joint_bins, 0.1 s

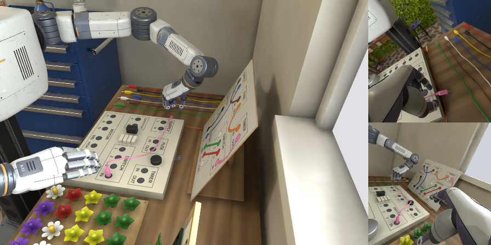R joints 15 65 -7 120 108 -52 -15, 463 -207 187, 4 56 -82, 67 60 44, 96, tips 15 -12 123, 21 106 124, 4 106 125, -13 107 122, -28 104 102. L joints 91 35 -104 66 118 -109 -133, 530 275 77, -2 11 -99, 97 23 0, 14, tips 15 -27 125, 15 -67 125, 7 -44 74, -10 -41 66, -21 -39 59. Torso joints 614. Base. Camera 850 -546 661, -26 76 -60, 94 34 2

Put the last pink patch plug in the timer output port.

128 128 128 128 128 128 128 255 128 128 128 128 128 128 128 128 128 128 128 128 128 128 128 126 128 127 131 125 129 126 36 128 128 128 128 128 128 128 128 128 128 128 128 128 128 128 128 128 128 128
